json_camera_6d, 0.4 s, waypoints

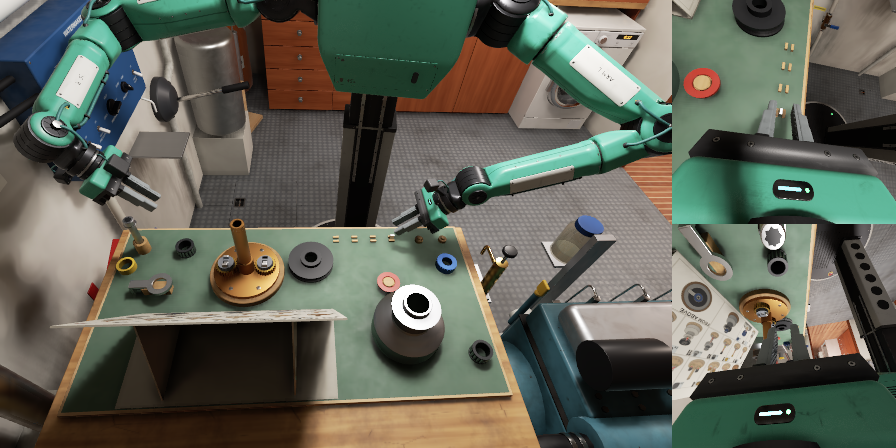R -394 -50 784, 59 50 64, -6 -76 65, 20. L 162 5 953, -76 45 47, -6 -77 64, 22. Base. Camera 1685, 6 -65 -76
{"right": {"position": [-0.394, -0.050, 0.784], "rotation": [-0.805, 0.418, 0.420, -0.058, -0.761, 0.646], "gripper": 0.020}, "left": {"position": [0.162, 0.005, 0.953], "rotation": [-0.652, -0.456, -0.606, -0.057, -0.767, 0.639], "gripper": 0.022}, "base": [0.000, 0.000, 0.000]}

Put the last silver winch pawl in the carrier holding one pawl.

{"right": {"position": [-0.394, -0.050, 0.784], "rotation": [-0.805, 0.418, 0.421, -0.058, -0.762, 0.645], "gripper": 0.020}, "left": {"position": [0.151, 0.026, 0.975], "rotation": [-0.651, -0.457, -0.606, -0.057, -0.767, 0.639], "gripper": 0.022}, "base": [0.000, 0.000, 0.000]}
